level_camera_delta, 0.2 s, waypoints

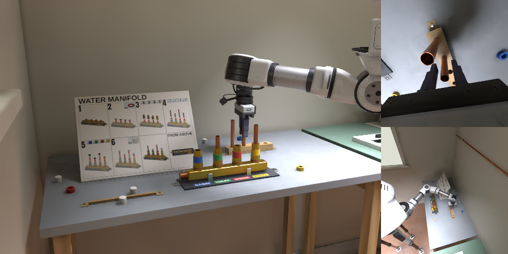R 210 390 1452, 0 100 0, -18 0 98, 32. Base. Camera 1292, 0 24 97, 100 2 0

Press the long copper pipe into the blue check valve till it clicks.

R500499500500501500468 B500500500
